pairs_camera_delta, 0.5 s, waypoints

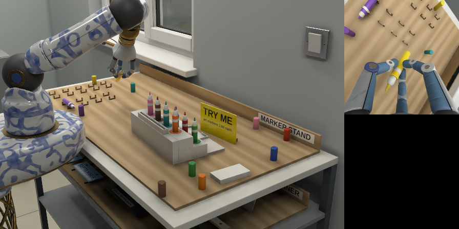R -201 -158 1688, -24 70 68, 74 -32 59, 13, tips 0 -17 146, 10 5 144, -12 9 145. Base. Camera 612, -2 -93 -37

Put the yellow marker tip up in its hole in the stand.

position x=+60 y=+1 z=-99 rotation rx=-17.3 ry=+12.7 rz=+5.9 grip=-13 thumb thumb_x=-1 thumb_y=+11 thumb_z=-5 index index_x=-4 index_y=-3 index_z=-2 middle middle_x=+10 middle_y=-13 middle_z=-8 | base forward=+0 left=+0 turn_left=+0.0
